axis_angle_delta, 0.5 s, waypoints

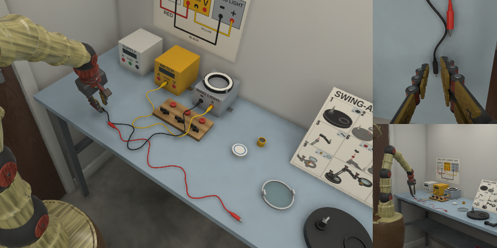R 502 180 48, 25 13 -96, -96 15 -23, 22. Base. Camera -47 -455 843, 61 29 -74, 52 -85 9

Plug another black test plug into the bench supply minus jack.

position: 1.2 0.5 -2.8; rotation: -0.23 0.97 0.09 14.0; gripper: 2.2
base: 0.0 0.0 0.0
